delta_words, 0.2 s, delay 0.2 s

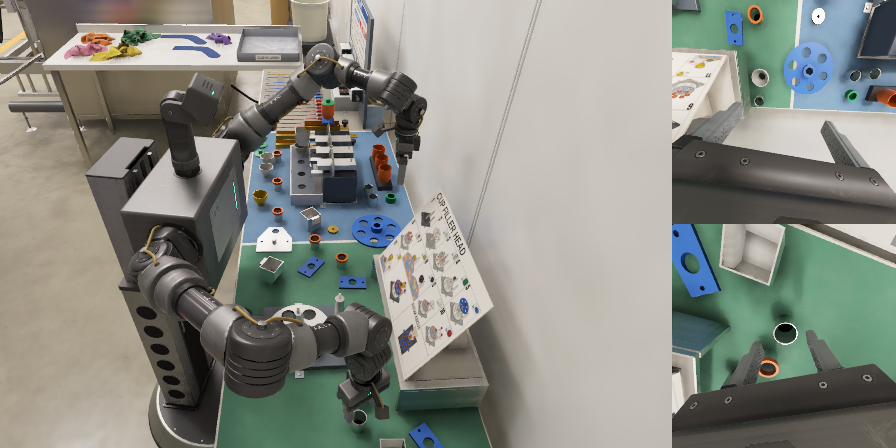R 87 989 530, 0 100 0, -83 0 -56, 60. L 219 746 1169, 0 100 0, 11 0 99, 110. Base. Camera 1869, 2 64 77, 100 -3 0

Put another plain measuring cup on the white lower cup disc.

R left 1 down 26 L right 0 B500500500
